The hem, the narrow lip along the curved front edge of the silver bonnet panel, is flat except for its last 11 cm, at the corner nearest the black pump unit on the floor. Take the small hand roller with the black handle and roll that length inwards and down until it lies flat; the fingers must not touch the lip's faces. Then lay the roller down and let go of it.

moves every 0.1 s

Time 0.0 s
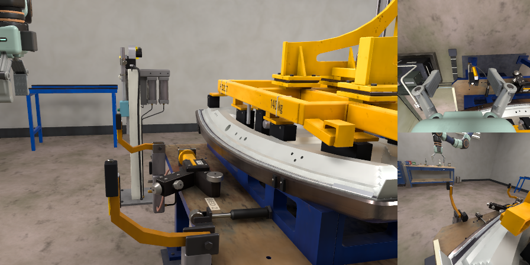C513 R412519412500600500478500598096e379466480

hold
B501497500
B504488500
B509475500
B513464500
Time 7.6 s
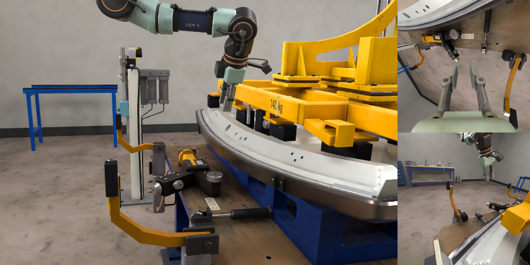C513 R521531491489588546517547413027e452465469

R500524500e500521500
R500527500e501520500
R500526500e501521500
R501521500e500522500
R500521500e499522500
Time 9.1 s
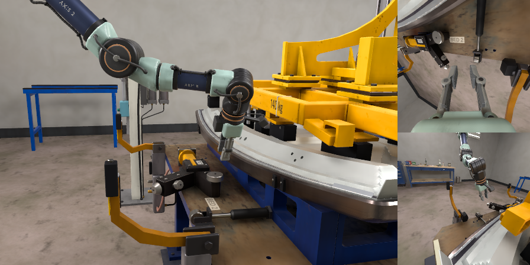C513 R521567491489588546517547414027e453499469

R500521500e500522500
R500522500e500521500
R500521500e500522500
R501520500e499522500
R500523500e500522500
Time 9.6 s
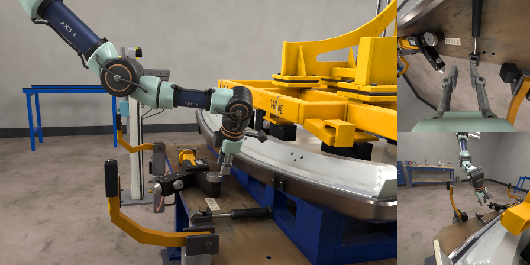C513 R521579491489588546517547413027e453511469

R500524500e500522500
R500521500e499522500
R500520500e499522500
R500522500e499522500
R500522500e500521500
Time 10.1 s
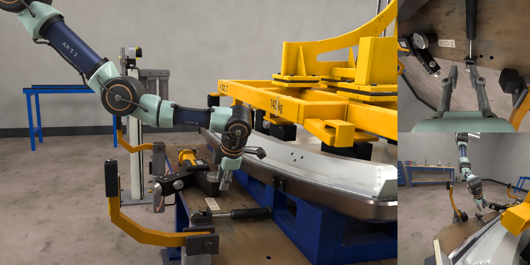C513 R521592491489588546517547413027e453523469

R500521500e500521500
R500520500e499521500
R500521500e499521500
R500520500e499522500
R500517500e499522500
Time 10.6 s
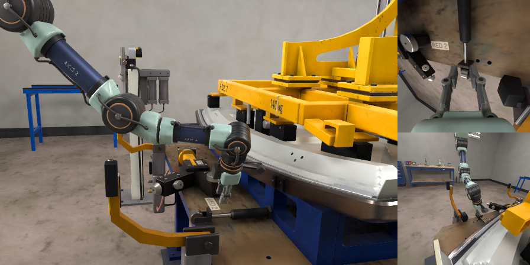C513 R521602491489588546517547413027e452535469

R500514500e498521500
R500510500e499514500
R500506500e500506500
hold
hold
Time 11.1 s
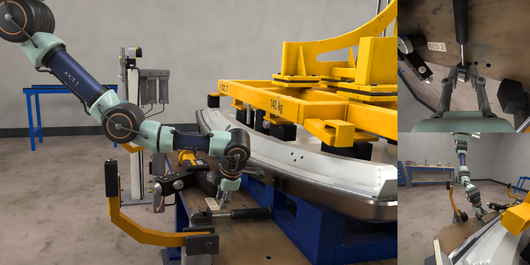C513 R521606491489588546517547413027e452541469

R500502500
R499505502
R498510505
R496517509
R495522512
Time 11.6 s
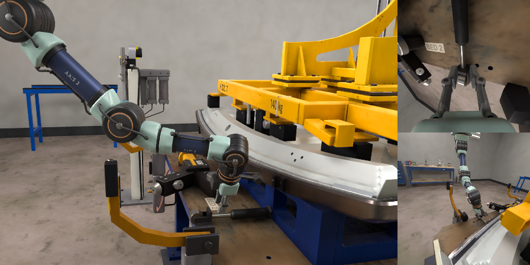C513 R520610493489588546517547414027e452541470

R495523512
R496520510
R498515507
R498514507499500499494
R498513506
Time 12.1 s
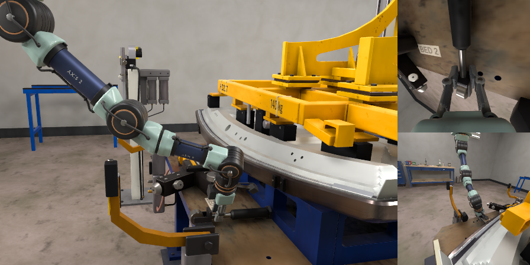C513 R518621499489588545518547413022e454539472

R496511505500500500500
R496507502
R495503500
R495501499
R496501499
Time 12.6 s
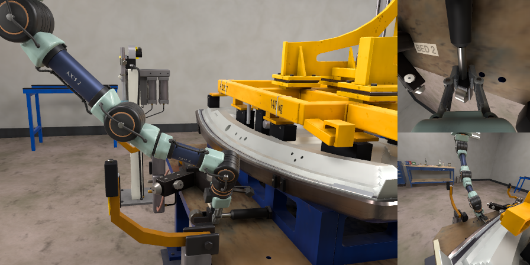C513 R516624500489588545518547413021e452541473

hold
hold
R499501499500500500490
R499501499500500500490
R498501499500500500479
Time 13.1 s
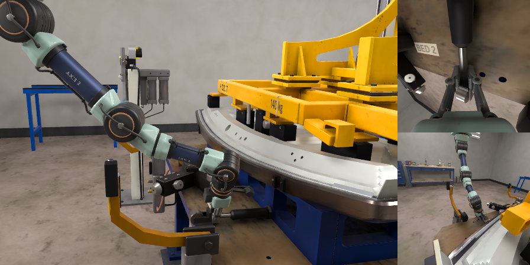C513 R516624500489588546518547413015e452542473

hold
hold
R499501499
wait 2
R497497498
R494492498
R493485497499499501500
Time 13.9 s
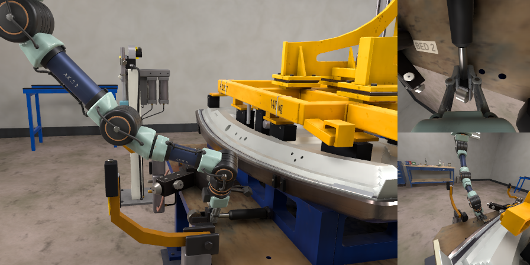C513 R513623499489589545517546413015e449544473

R495480497499496500500
R497479494498490500500
R499482491496485501500
R503485491494484501500
R503486491494483501500
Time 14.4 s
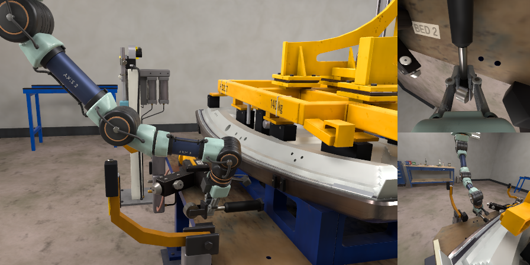C513 R511615495478591535533541415015e450543473

R502487491494483501500
R503487490494483501500
R503486490494483501500
R503486491494483501500
R502487491494483501500
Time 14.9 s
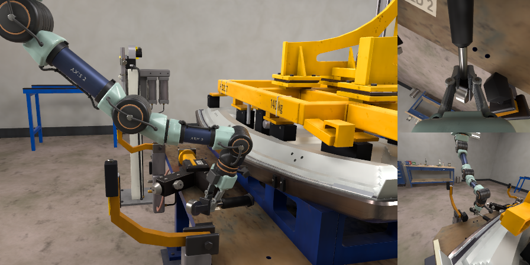C513 R511609490465593514558533425015e457536477

R502487490494483501500
R502487490494482501500
R503487491495483502500
R503486491494483502500
R503486491494483501500
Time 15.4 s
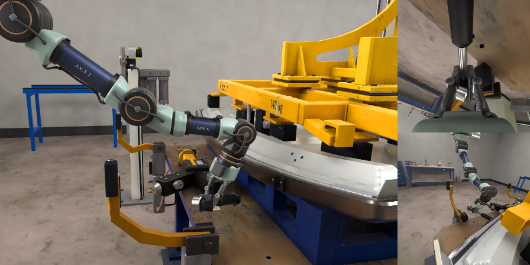C513 R511603484461591490578528444015e460532481

R502487491495483501500
R502487490494483502500
R503487491494483502500
R502487492494483502500
R502488491494483502500
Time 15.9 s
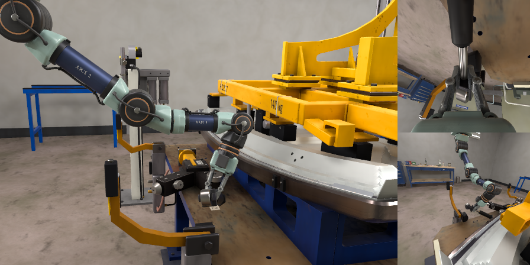C513 R511598479464587467592526469015e458534485

R502488490494483502500
R502487490494483502500
R501487491494483502500
R501487491494483502500
R502487491494483502500
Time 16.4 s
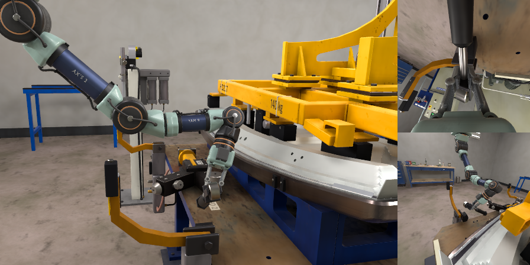C513 R511593474474581448596527495015e451540487

R503486490494483502500
R503485491494483503500
R505481490493485504500
R507477489493486505500
R510472489493487507500
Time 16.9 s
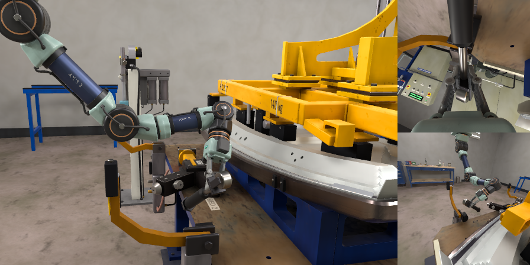C513 R513583468490571431591536523015e446545487

R511467488492488508500
R513462487491488509500
R515458487491489511500
R517454486490490512500
R518452486490491511500
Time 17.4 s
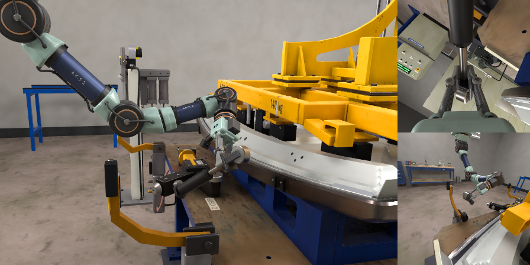C513 R520564460495557418575557535015e450541488

R518452485490491511500
R518453486490491512500
R518453486490490512500
R517453486490490511500
R516454486490491511500
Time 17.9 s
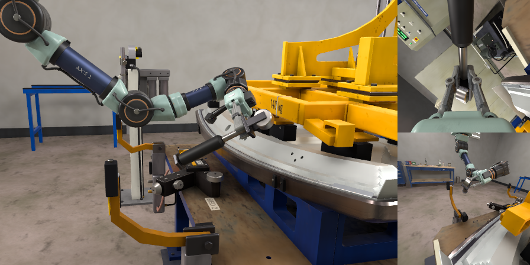C513 R529539452501540408553577534015e457534488

R516457487490492511500
R512468491493494508500
R507480495495496505500
R503490498
hold
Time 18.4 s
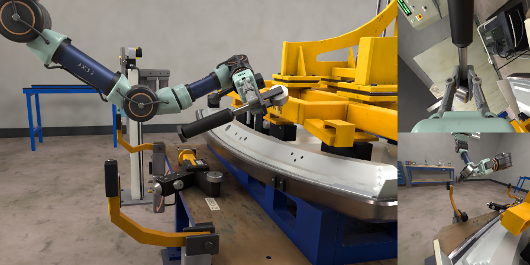C513 R534524448506530405540587530015e460530488

hold
hold
R501500500
R501505500e500506500
R500511500e500513500
R500517500e500519500
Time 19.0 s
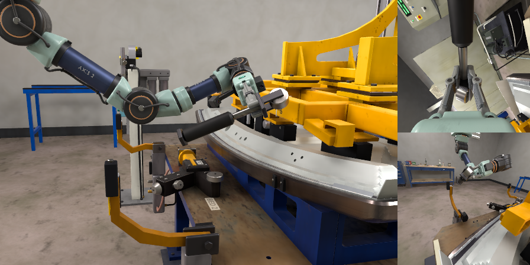C513 R534527448506530405540587530015e460533488

R501522500e500521500
R501524500499500502500e499522500
R500523501e499522500
R500521501e500522500
R501519500e500521500
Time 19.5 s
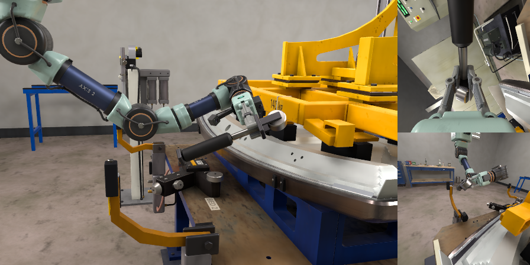C513 R534541448506529405539587529015e459546488

R501519500e500521500
R501520500e500522500
R500521500e500522500
R501520500e500521500
R501520500e500521500
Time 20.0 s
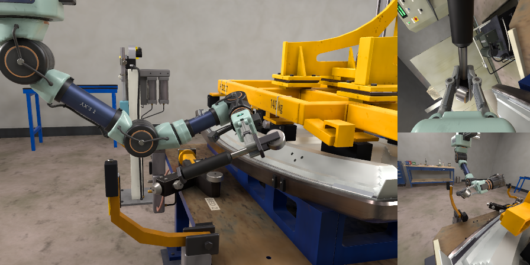C513 R534552448506529405539587529015e460557487

R501519501e500521500
R500518501e500521500
R500515500e501520500
R501508500e501513500
R501502500
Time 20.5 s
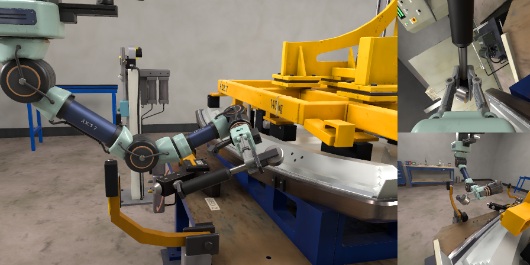C513 R534562448506529405539587529015e460568488

hold
hold
hold
hold
R502498500499498503500
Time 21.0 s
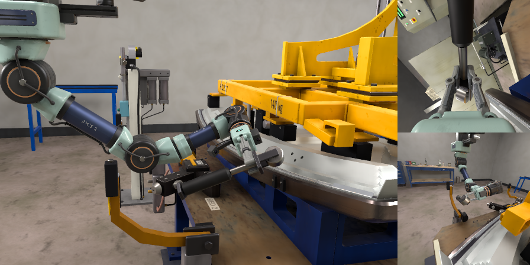C513 R534562448506529405539587529015e460568488

R504497500497497505500
R506495500493495508500
R508494499491493510500
R510493499490492512500
R510493499489492512500
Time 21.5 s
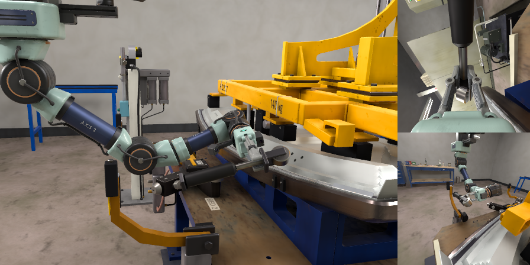C513 R538559447514517402520596520015e459570488

R511493499489492512500
R510493499489492513500
R510493499489491513500
R510494499489491512500
R510494499489492512500
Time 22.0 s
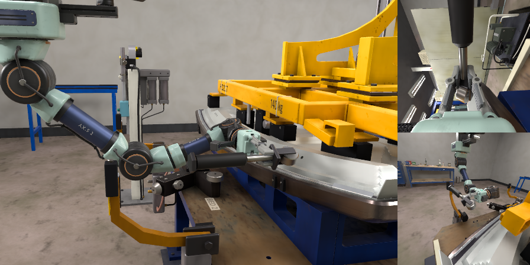C513 R544557447528502404495600501015e456573487

R510493499488492513500
R510492499488491513500
R510493499489491512500
R510493500489492512500
R510494500489492512500
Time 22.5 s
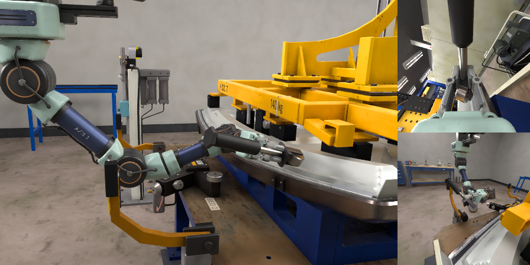C513 R549554447544491411474594478015e452578485

R511493500488491513500
R510493499488491512500
R510493499489492512500
R510494499489492512500
R510493500489492512500
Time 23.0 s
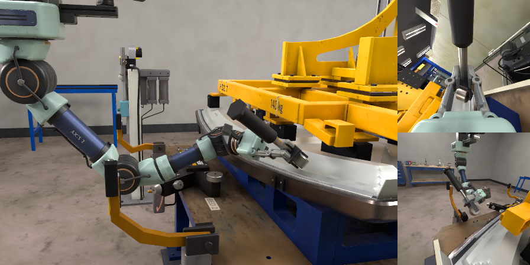C513 R554551447561486422459579454015e448582481

R510493499489492512500
R511494499489491512500
R511494499488491512500
R510493499489491511500
R512493500489492511500
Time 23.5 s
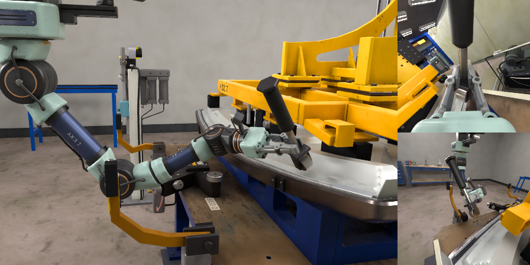C513 R560548446576488436453557432015e445584477

R519495498489492512500
R527496496489492512500
R536497494490492511500
R541500494491493510500
R535504494493494508500
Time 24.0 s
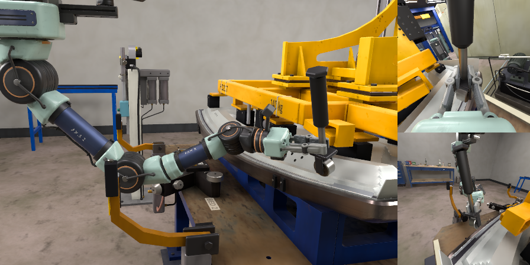C513 R575548444585494448453533418015e454577473

R524507496496496505500
R511511497498498502500
R505512498
R502508499
R502505499
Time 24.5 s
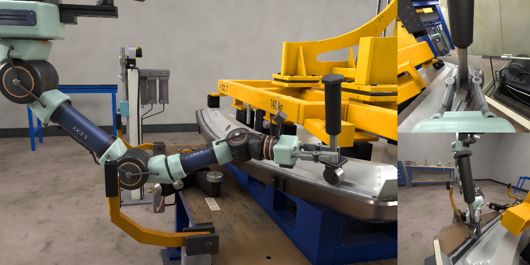C513 R582553443587495452455527415015e457574472

hold
R501506500
hold
hold
R502508500
R502510500
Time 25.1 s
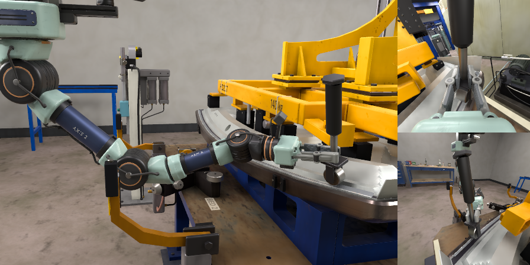C513 R582553442588494452455528415015e456574471

R503513499
R503516497
R503519496
R503521496
R504522496
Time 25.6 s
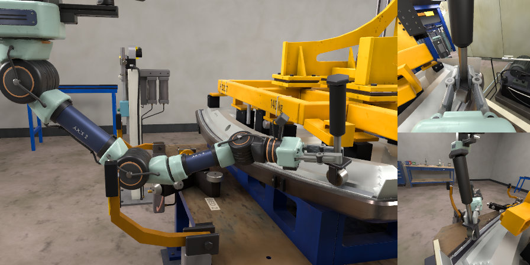C513 R583553440587492452456529415015e457574470

R504523496
R505524496500501505500
R506524497499501507500
R507525498498501509500
R507526499497501510500
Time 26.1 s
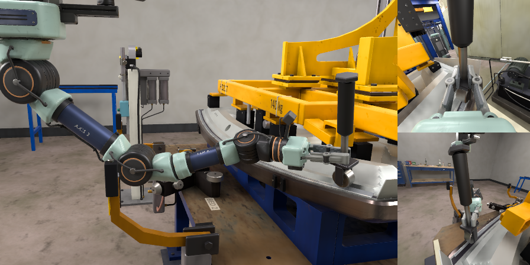C513 R586552438587495452454523414015e459571469

R506526499497501511500
R506526498497501512500
R505526497497502512500
R504526497496502511500
R503527497497502511500
